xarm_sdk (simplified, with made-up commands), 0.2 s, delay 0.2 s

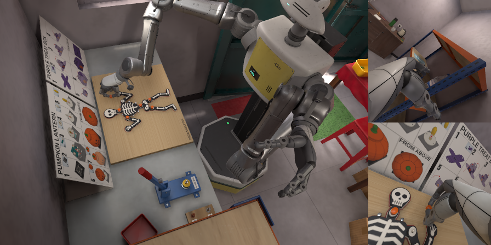R 721 -374 51, 4 -2 -100, 89 -44 5, 1, tips 18 39 122, 19 64 123, 7 48 68, -11 46 61. L 555 377 575, 99 -14 -3, -14 -99 7, 104, tips 9 10 133, 25 -112 135, 7 -113 135, -11 -113 131. Base. Camera 899 434 1108, -34 -40 -85, -85 51 11
right.set_servo_cartesian([721.4, -374.3, 51.1, 177.3, 0.1, 63.6])
right.set_gripper_position(11)
right.move_thumb(17.8, 38.6, 121.6)
right.move_index(18.6, 64.3, 123.5)
right.move_middle(7.1, 48.2, 67.9)
right.move_ring(-10.9, 46.0, 60.7)
left.set_servo_cartesian([555.3, 377.5, 574.6, 108.7, -85.5, 63.3])
left.set_gripper_position(850)
left.move_thumb(8.8, 9.9, 133.1)
left.move_index(24.9, -112.5, 134.8)
left.move_middle(6.5, -112.5, 135.3)
left.move_ring(-11.4, -113.2, 131.3)
base.move(0.0, 0.0, 0.0)

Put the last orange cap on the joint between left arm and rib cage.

right.set_servo_cartesian([675.6, -341.1, 53.3, 177.5, 0.3, 63.6])
right.set_gripper_position(0)
right.move_thumb(17.5, 44.5, 120.1)
right.move_index(19.3, 57.6, 120.0)
right.move_middle(7.1, 48.3, 67.7)
right.move_ring(-10.8, 45.9, 60.6)
left.set_servo_cartesian([554.9, 377.7, 574.8, 108.1, -85.4, 64.0])
